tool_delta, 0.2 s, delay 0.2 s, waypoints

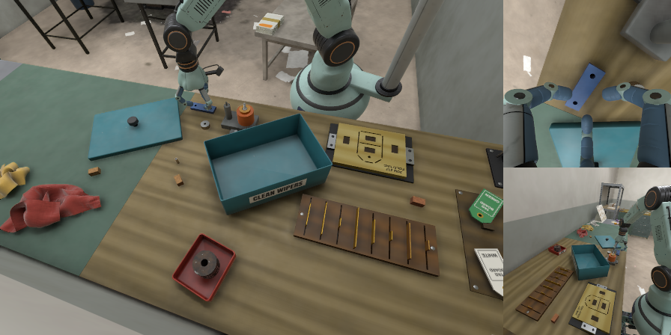R -218 586 656, 0 100 1, -31 1 -95, 48, tips 0 -32 133, 28 16 132, -28 16 132. Base. Camera 619, -5 84 54, 100 6 0

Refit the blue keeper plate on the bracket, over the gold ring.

R500500525499500499501t500500500i500500500m500500500 B500500500
